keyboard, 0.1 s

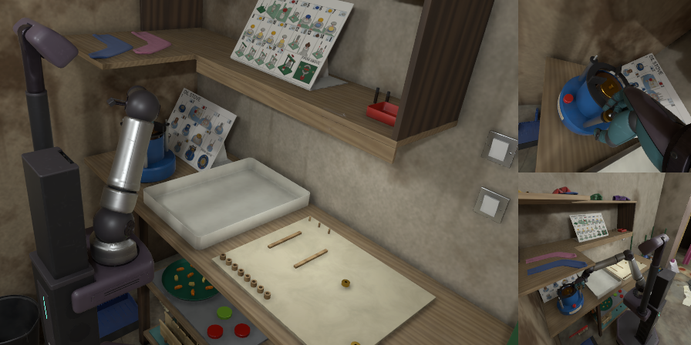R -409 790 1735, 0 100 0, -8 0 100, 24, tips 15 20 124, 15 75 126, 6 44 74, -10 40 66, -21 39 59. Base. Camera 1008, 4 46 88, 100 -9 0

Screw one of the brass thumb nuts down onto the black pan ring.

> r5 thumb 0 -1 0
